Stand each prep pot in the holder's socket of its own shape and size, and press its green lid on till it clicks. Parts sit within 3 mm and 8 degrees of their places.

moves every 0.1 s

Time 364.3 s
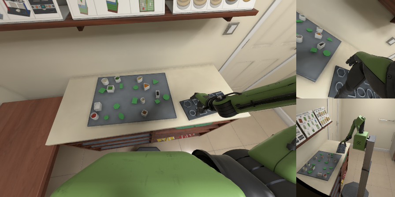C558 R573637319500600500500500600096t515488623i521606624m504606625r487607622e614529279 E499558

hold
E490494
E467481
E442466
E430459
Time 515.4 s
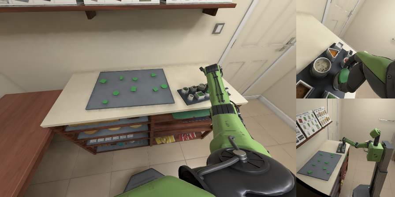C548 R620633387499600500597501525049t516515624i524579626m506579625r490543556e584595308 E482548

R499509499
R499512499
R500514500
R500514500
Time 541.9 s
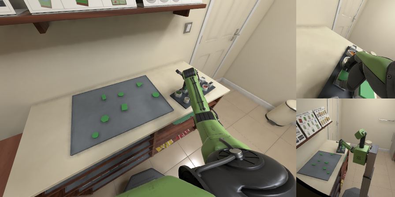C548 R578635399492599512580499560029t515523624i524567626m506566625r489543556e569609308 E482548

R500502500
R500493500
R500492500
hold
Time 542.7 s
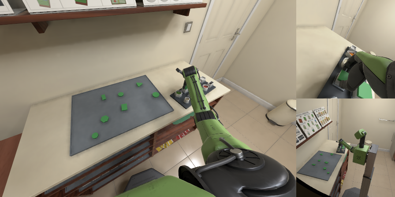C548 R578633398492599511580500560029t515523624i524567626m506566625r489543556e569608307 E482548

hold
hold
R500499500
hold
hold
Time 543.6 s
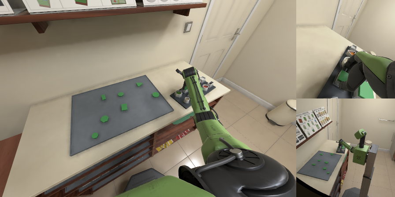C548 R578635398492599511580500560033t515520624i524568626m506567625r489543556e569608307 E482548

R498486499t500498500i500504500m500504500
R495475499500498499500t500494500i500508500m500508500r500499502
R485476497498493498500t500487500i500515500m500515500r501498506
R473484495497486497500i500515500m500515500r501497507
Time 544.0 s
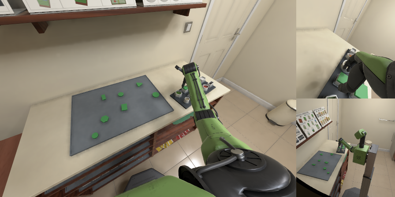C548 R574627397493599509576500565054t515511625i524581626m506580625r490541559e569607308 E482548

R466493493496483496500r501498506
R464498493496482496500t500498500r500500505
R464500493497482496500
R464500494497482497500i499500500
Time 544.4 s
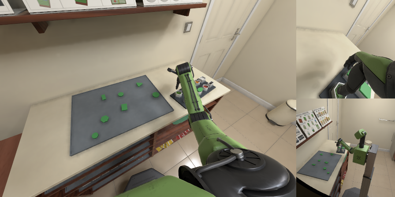C548 R560626394498600503557499582065t515507624i524587626m506586625r490541565e563610308 E482548

R464500494497482497500r500500501
R467500494498484497500
R479500496499490498500
hold
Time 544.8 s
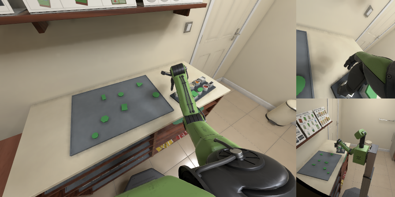C548 R550625392501600500541499591065t515507625i523587626m506586625r490540566e557613307 E482548

hold
R499501501500500500500
hold
R499500500 B498500506
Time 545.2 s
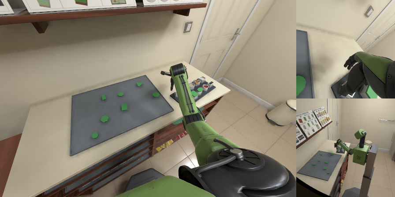C548 R549626392501600500540499591065t515507625i523587626m506586625r490540566e557613307 E482548

B495500515
B490500527
R499499499500500500500 B486500539
B482499550
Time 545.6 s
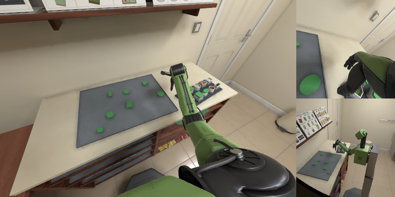C548 R549626392501600500540500591065t515507625i523587626m506586625r490540566e558613307 E482548

R499499499 B479499559
R499499500 B477499566
R499499500 B474498572
B472498579
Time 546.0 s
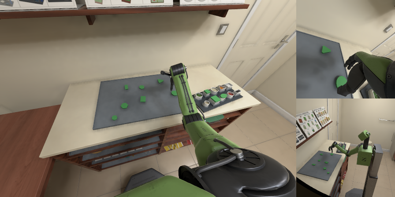C548 R549626392501600500540500591065t515507625i523587626m506586625r490540566e559613307 E482548

B470498582
B470498584
R500500500 B470497585
B470497585
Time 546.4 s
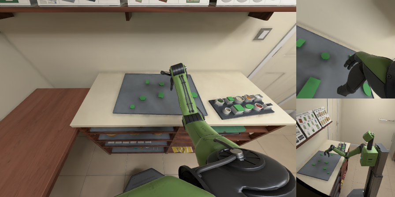C548 R549626393500600500540500592065t515507625i523587626m506586625r490540566e559613307 E482548

B471498580
B473498574
R500500499500500500500 B475498570
R500500500 B477498563
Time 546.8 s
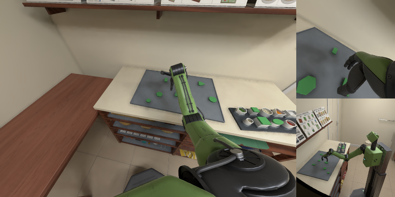C548 R549625393501600500540500592065t515507625i523587626m506586625r490540566e556613308 E482548

B480499554
B484499543
B488499534
R501501501 B492499523
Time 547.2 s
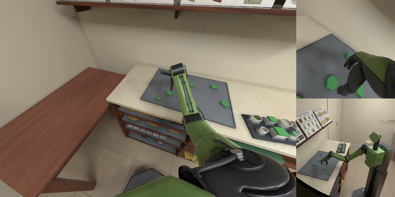C548 R549625392501600500540500592065t515507625i523587626m506586625r490540566e556613308 E482548

B496499511
R501501500
hold
hold
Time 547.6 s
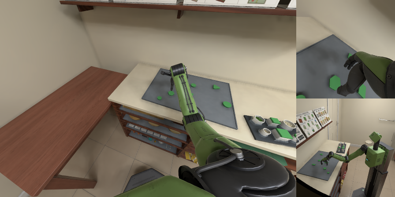C548 R549626392501600500540500591065t515507625i523587626m506586625r490540566e557613307 E482548

hold
R499515499
R499529499
R499536499500499500500
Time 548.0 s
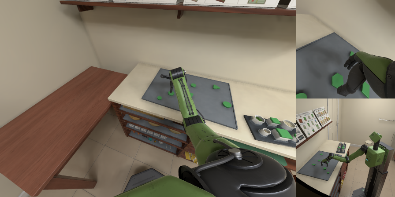C548 R549631392501600500540500592065t515507625i523587626m506586625r490540566e557615305 E482548

R499530500500498500500
R498520499500499500500
hold
hold
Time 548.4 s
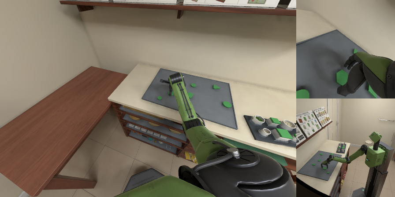C548 R549640392500600500539500592065t515507625i523587626m506586625r490540566e557618302 E482548

hold
R500506500t500505500i500497500m500495500
R500512500500500500500
R500512500m500495500
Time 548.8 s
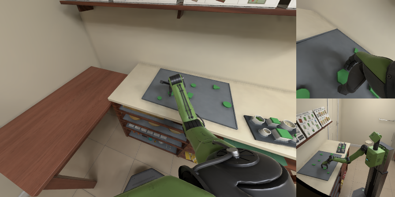C548 R549642392500600500539500592059t515510625i523585626m506583625r490540566e557618301 E482548

R500506500t500504500i500497500m500495500
R500502500t500504500i500496500m500495500
Rt500504500m500495500
Rt500504500i500496500m500495500
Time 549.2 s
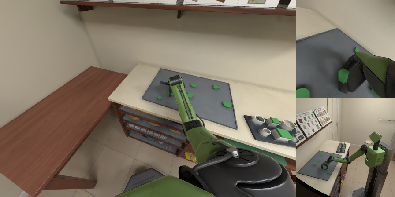C548 R549644392500600500539500592049t515515625i523581626m506577625r490540566e557619301 E482548

Rt500504500i500495500m500495500
Rt500499500i500495500m500499500
Ri500494500
Ri500494500
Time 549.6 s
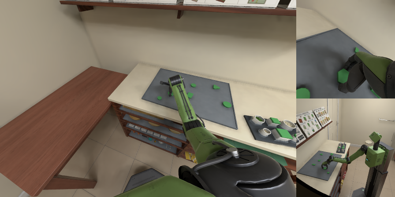C548 R549644392500600500539500592046t515514625i523575626m506575626r490540566e557619301 E482548

R500498500i500493500
R500487500t500508499i500497499m500496499
R498473500t502522496i499492497m500490497r500500497
R492461500501498499500t503534491i499487496m500486495
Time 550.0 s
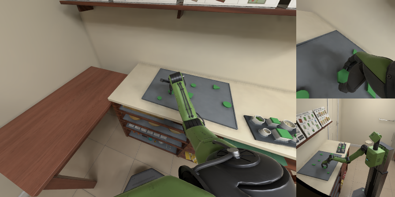C548 R548637392500600500539500592042t515516624i524573625m506573625r490540565e557617302 E482548

R485458499500495499500t503534491i498484496m499485495r500500497
R475468497500492500500t503534491i498482496m499484495r500500497
R469482497500491501500t503533491r500500497
R478494498499493501500r500500497
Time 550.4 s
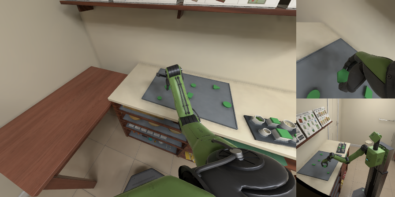C548 R538626391500600501528499596041t515517624i523572625m506572625r490540561e552615306 E482548

R491499499r500500497
hold
Rr500501497
B500500499
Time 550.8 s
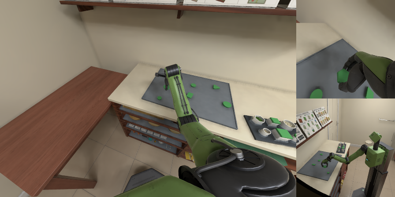C548 R537626391500600500527500596041t515517624i523572625m506572625r490541558e550615307 E482548

B501500495
Rr500501499 B504500487
B508500476
R501500501 B511500468
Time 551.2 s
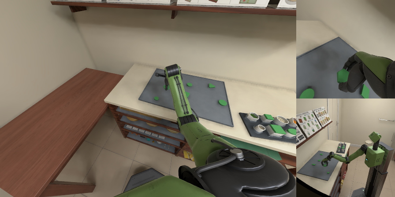C548 R538626391500600500527500596041t515517624i523572625m506572625r490542556e549615307 E482548

B514500460
R500500500 B516499452
B518499444
R501500500 B520499438
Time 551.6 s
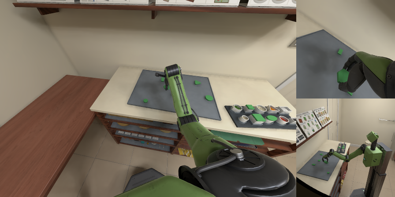C548 R538626391500600500527500596041t515517624i523572625m506572625r490542556e549615307 E482548

B522499432
R501500500500500500500 B524499427
B525499423
B526498419
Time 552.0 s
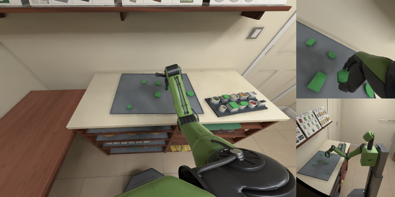C548 R538626391500600500528500596041t515517624i523572625m506572625r490542556e548615307 E482548

R501500500 B526498418
B526498419
B525498421
B524498423
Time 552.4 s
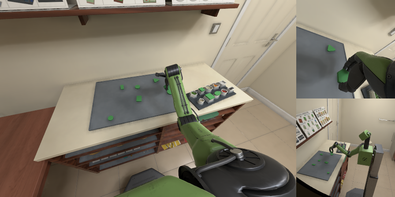C548 R538626391500600500528500596041t515517624i523572625m506572625r490542556e551615307 E482548

B523498426
B521499431
B520499437
B518499443
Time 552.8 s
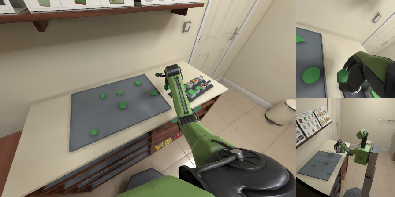C548 R538626391500600500528500596041t515517624i523572625m506572625r490542556e549615307 E482548

B515499450
B512499458
R499499499 B510499467
B507499477
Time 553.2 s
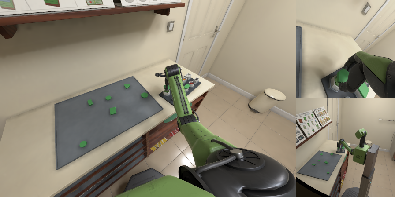C548 R538626391500600500528500596041t515517624i523572625m506572625r490542556e550615307 E482548

B503500486
R499500500
hold
hold
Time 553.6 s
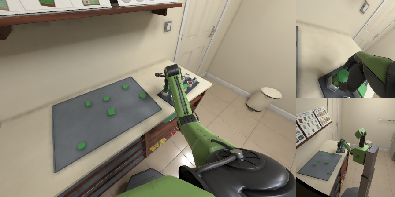C548 R537626391500600500527500596041t515517624i523572625m506572625r490542556e550615307 E482548

hold
hold
hold
hold
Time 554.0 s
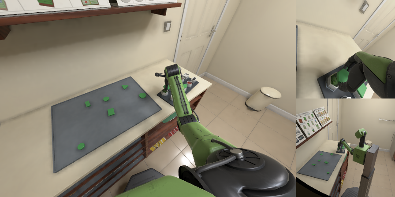C548 R537626391500600500527500596041t515517624i523572625m506572625r490542556e550615307 E482548

hold
hold
R496505500500499500500
R493510501500498500500
R493512501500498500500
